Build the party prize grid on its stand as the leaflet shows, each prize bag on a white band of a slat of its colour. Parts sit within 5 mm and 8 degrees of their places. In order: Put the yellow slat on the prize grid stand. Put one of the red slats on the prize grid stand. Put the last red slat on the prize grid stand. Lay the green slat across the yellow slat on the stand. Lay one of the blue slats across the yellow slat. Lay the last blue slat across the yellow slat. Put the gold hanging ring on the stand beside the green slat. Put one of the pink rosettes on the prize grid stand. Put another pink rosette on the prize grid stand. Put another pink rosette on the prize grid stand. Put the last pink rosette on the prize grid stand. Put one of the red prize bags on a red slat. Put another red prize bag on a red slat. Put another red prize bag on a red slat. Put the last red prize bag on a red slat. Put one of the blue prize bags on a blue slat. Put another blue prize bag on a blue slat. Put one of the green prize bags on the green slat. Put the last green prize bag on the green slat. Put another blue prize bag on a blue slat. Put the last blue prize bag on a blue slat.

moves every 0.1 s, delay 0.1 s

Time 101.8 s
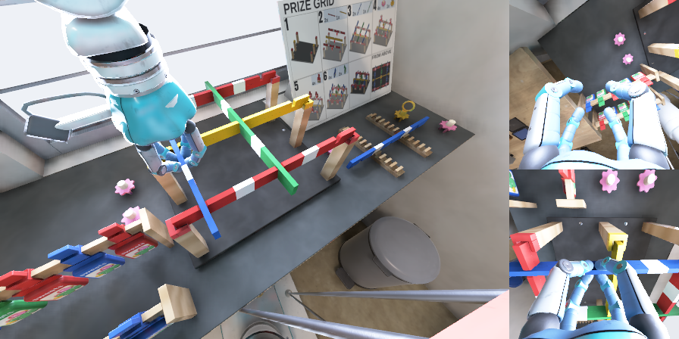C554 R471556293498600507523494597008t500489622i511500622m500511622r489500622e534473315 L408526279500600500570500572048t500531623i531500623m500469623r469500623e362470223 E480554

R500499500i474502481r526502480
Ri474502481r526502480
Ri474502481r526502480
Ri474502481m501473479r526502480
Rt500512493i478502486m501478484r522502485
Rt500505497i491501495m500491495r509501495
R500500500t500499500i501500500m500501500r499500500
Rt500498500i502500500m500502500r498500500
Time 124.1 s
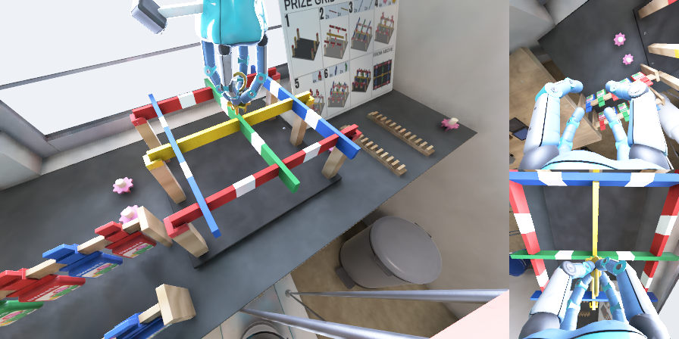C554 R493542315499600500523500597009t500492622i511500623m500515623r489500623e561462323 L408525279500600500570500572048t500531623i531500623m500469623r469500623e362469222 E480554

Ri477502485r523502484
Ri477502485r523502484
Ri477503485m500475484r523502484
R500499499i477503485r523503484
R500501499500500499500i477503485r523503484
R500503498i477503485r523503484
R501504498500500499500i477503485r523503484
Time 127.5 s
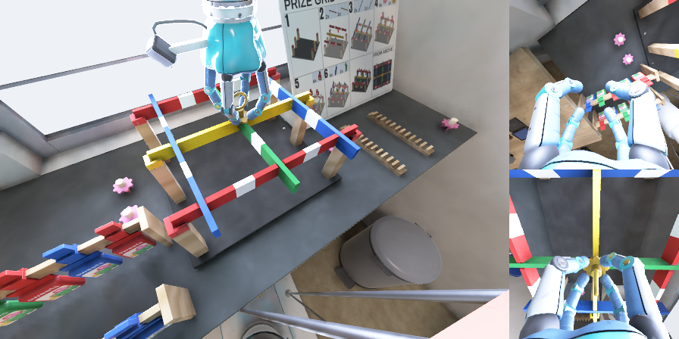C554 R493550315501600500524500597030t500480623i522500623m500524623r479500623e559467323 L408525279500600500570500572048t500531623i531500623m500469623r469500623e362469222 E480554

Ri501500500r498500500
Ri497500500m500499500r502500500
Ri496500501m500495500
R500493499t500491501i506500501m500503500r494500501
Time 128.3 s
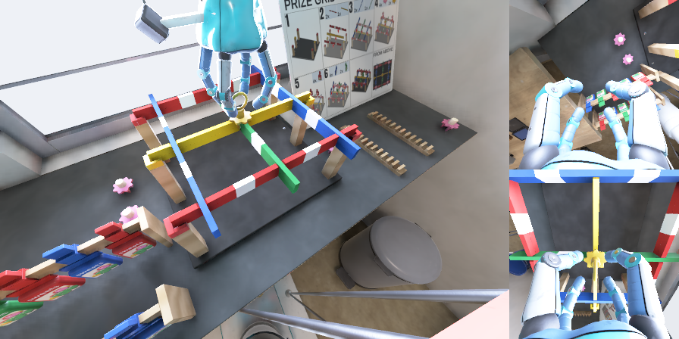C554 R493542315501600500524500597047t500470623i530500623m500530623r470500624e560464323 L408525279500600500570500572048t500531623i531500623m500469623r469500623e362469222 E480554

R515460503500512500500
R529476507500524499500
R545499511500537499500
R554514513500544500500
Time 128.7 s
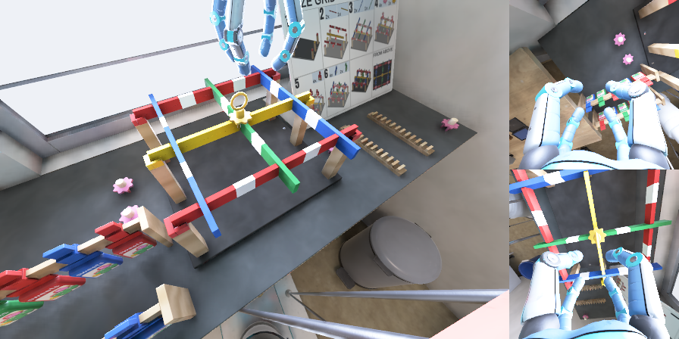C554 R502529317501600500548500588048t500469623i531500623m500531623r469500623e569454323 L408525279500600500570500572048t500531623i531500623m500469623r469500623e362469222 E480554

R556519514500546500500
R555519514500547499500e547502489
R555518514500547499500
R554521513500545500500
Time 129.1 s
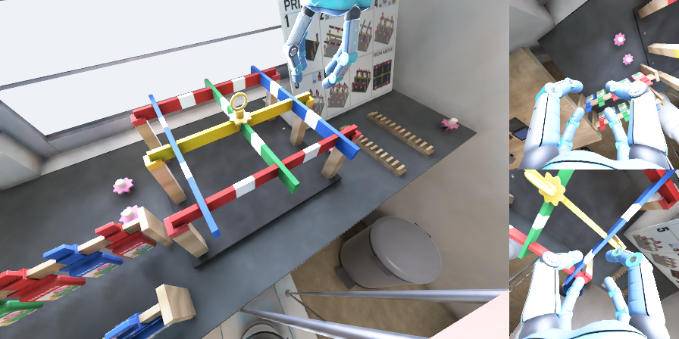C554 R527538323500600500593500536048t500469623i531500623m500531623r469500623e591456319 L408525279500600500570500572048t500531623i531500623m500469623r469500623e362469222 E480554

R551528512500543500500
R542536511500536499500
R531545509500527499500
R520549505500517500500
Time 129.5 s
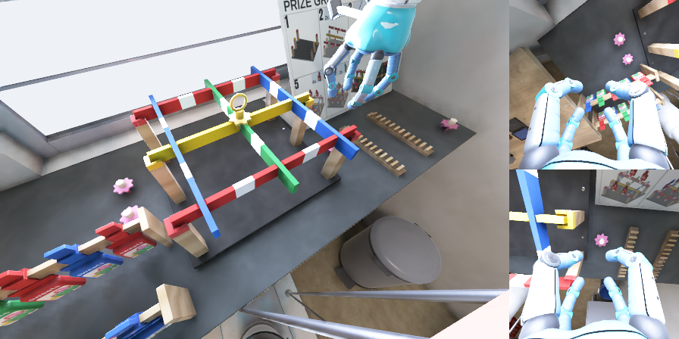C554 R547552328500600499598500478048t500469623i531500623m500531623r469500623e607460313 L408525279500600500570500572048t500531623i531500623m500469623r469500623e362469222 E480554

R510547502501508500500e494525503
R503537500501503500500
R500524500
R500514500
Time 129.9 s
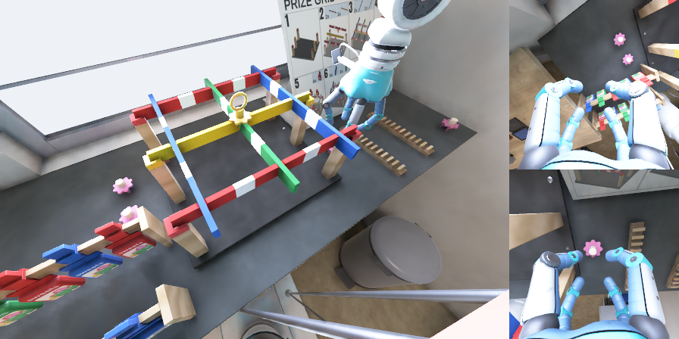C554 R551571329500600500594500467048t500469623i531500623m500531623r469500623e606471313 L408525279500600500570500572048t500531623i531500623m500469623r469500623e362469222 E480554

R501506499
R501501499
hold
hold
hold
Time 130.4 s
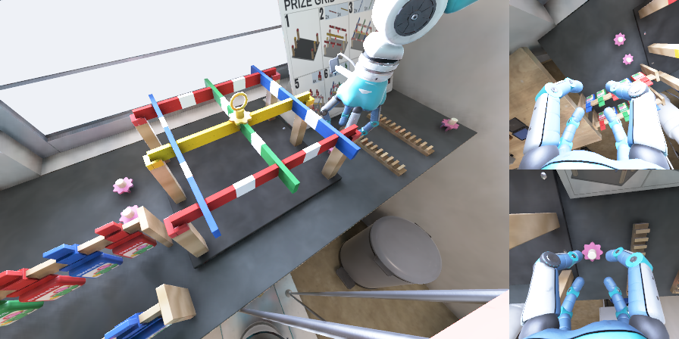C554 R551574329500600500594500467048t500469623i531500623m500531623r469500623e605474313 L408525279500600500570500572048t500531623i531500623m500469623r469500623e362469222 E480554

R499501500t500505500i495500500m500494500r506500500 Le501496501
R498505500
R497509500500501500500i495500500m500494500
R498512500t500505500i494500500m500494500r506500500
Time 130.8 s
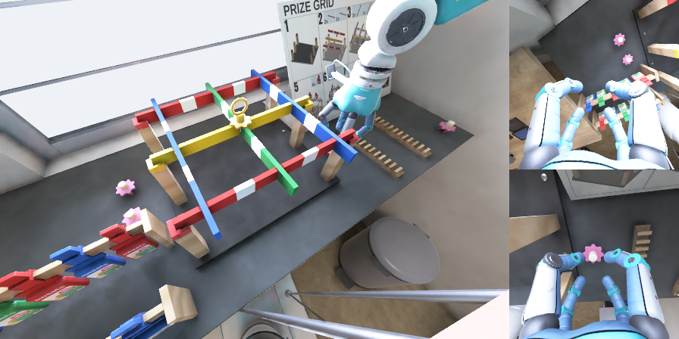C554 R550578330500600500594500467040t500473623i527500623m500526624r474500623e604476314 L408527279500600500570500572048t500531623i531500623m500469623r469500623e362470222 E480554

R498511501i494500500m500494500r506500500
R499511500t500504500i494500500m500494500r506500500
R500510500t500505501i494500500m500494500r506500500
R501508499t500505501i494500500m500494500r506500500
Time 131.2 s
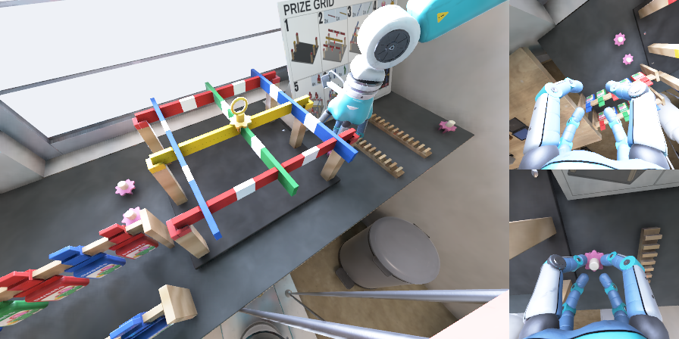C554 R550583330500600500594500466028t500478623i521500623m500520624r480500624e602480314 L408527279500600500570500572048t500531623i531500623m500469623r469500623e362470222 E480554

R501506500t500505500i494500500m500494500r506500500
R500504499t500506499i494500499m500494499r506500499
R500502499t500506499i494500499m500494499r506500499
Rt500505500i494500500m500494500r506500500
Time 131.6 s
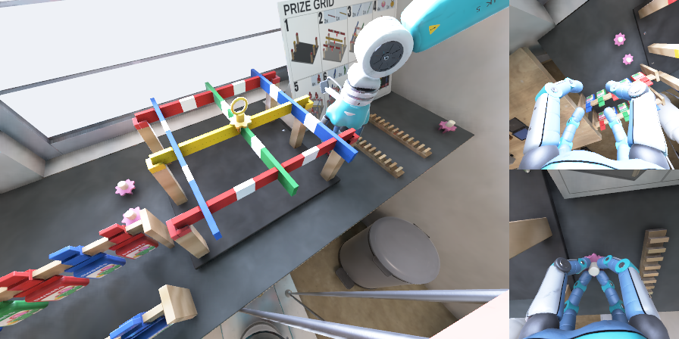C554 R550586330500600500594500466015t500485623i514500623m500513623r486500623e601482314 L408527279500600500570500572048t500531623i531500623m500469623r469500623e362470222 E480554

Rt500501500i499500500m500499500r501500500
Rt500506496i490500494m500490494r510500494
Rt500513492i481500488m500481487r519500487
Rt500516490i476500484m500476484r524500484
Ri478500485m500478485r523500485
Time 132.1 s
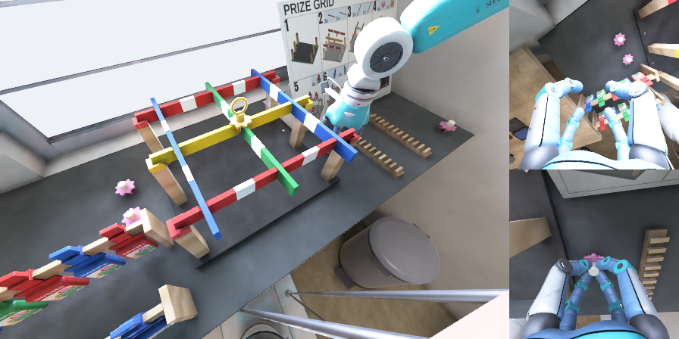C554 R550586330500600500594500466010t500487623i512500623m500511623r489500623e601482314 L408527279500600500570500572048t500531623i531500623m500469623r469500623e362470222 E480554

Rr522500485
R500497500
R500490500
R500480499
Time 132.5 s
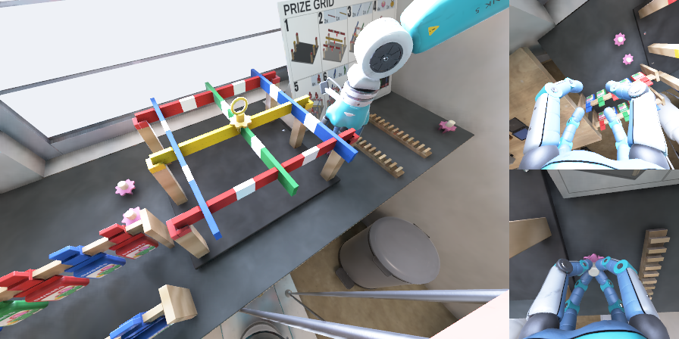C554 R550586330500600500594500466010t500488622i512500622m500511622r489500622e601482314 L408527279500600500570500572048t500531623i531500623m500469623r469500623e362470222 E480554

R500468499
R500457500
R498449500e509467499
R495444502
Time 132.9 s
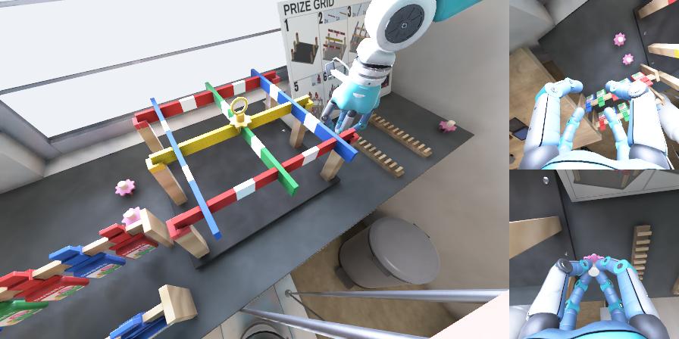C554 R550574330500600500594501466010t500488622i512500622m500511622r489500622e605474313 L408527279500600500570500572048t500531623i531500623m500469623r469500623e362470222 E480554

R487443507499499500500
R478448512499498500500
R467458518500497500500
R458468523500497500500
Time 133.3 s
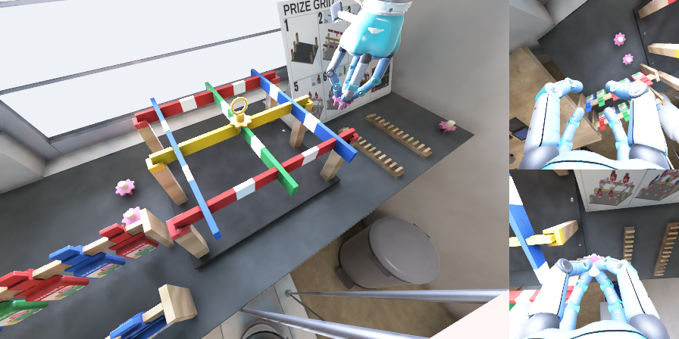C554 R544550333499600500594501467010t500488622i512500622m500511622r489500622e605461314 L408527279500600500570500572048t500531623i531500623m500469623r469500623e362470222 E480554

R452480527499497500500
R449488529500497500500
R449491529500496500500
R451493527500496500500
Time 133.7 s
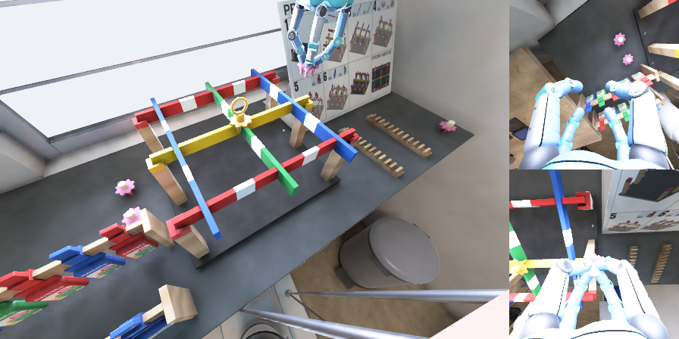C554 R524541345500600499596500471010t500488622i512500622m500511622r489500622e588461320 L408527279500600500570500572048t500531623i531500623m500469623r469500623e362470222 E480554

R456498524501497501500
R466504519501498501500
R481510512
R493512504
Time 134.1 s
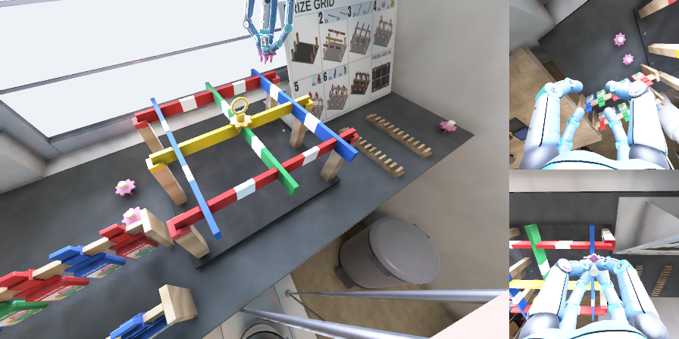C554 R505540355500600499597500476010t500488622i512500622m500511622r489500622e568465323 L408527279500600500570500572048t500531623i531500623m500469623r469500623e362470222 E480554

R499509500
hold
hold
R501499500
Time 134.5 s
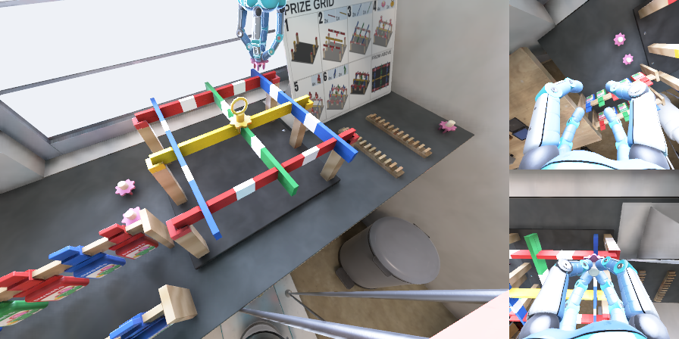C554 R503544357499600499597500476010t500488622i512500622m500511622r489500622e565468323 L408527279500600500570500572048t500531623i531500623m500469623r469500623e362470222 E480554

hold
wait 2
R500499498
R501502498501500500500
R503504498
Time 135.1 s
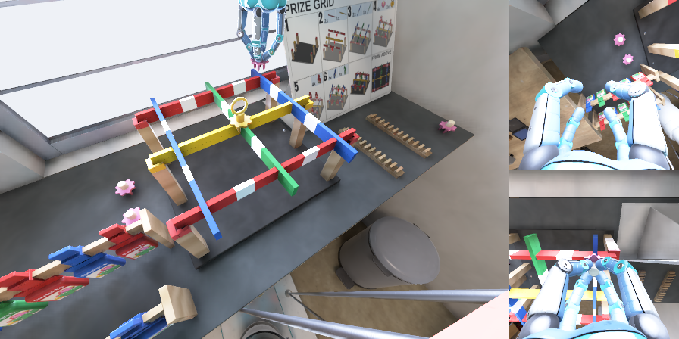C554 R504545357499600499597501476010t500488622i512500622m500511622r489500622e565468323 L408527279500600500570500572048t500531623i531500623m500469623r469500623e362470222 E480554

R503504498501500499500
R502503498502500499500
R501504498e499497500
R501504498e499500500
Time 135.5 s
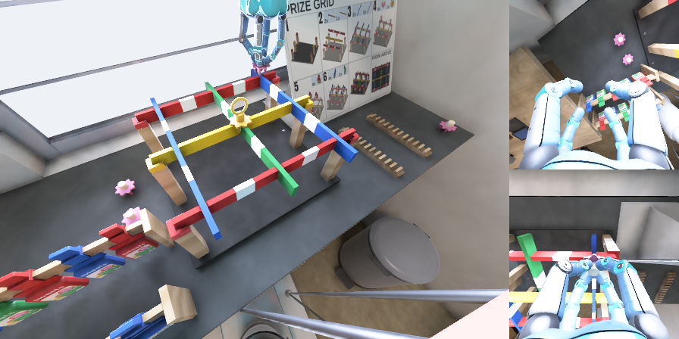C554 R504547356500600501597500476010t500488622i512500622m500511622r489500622e565469323 L408527279500600500570500572048t500531623i531500623m500469623r469500623e362470222 E480554

R500504499e498504500
R501504499
R501505499
R500505499
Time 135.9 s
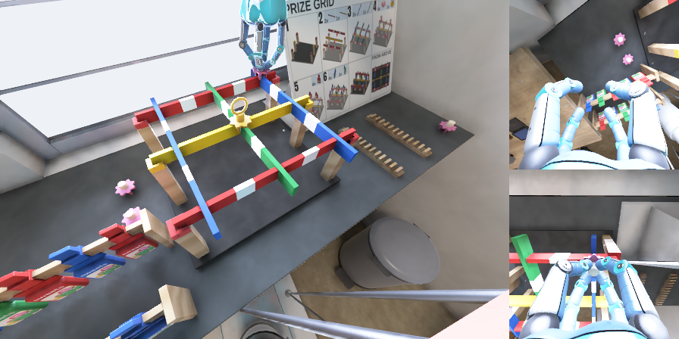C554 R505549356500600502597500476010t500488622i512500622m500511622r489500622e565470323 L408527279500600500570500572048t500531623i531500623m500469623r469500623e362470222 E480554

R500504500
R500504500
R500504499
R500502499
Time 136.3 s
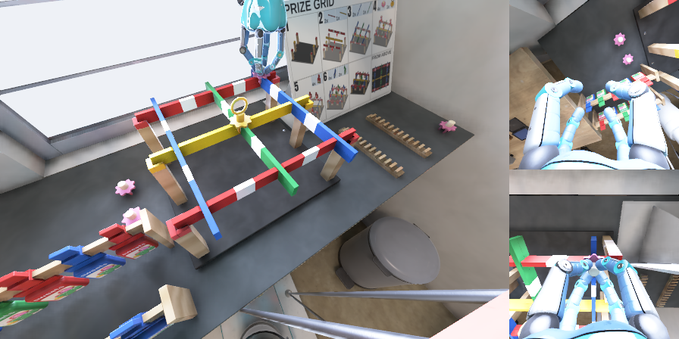C554 R505552356500600502597500476010t500488622i512500622m500511622r489500622e564471323 L408527279500600500570500572048t500531623i531500623m500469623r469500623e362470222 E480554

R500499499
hold
hold
hold
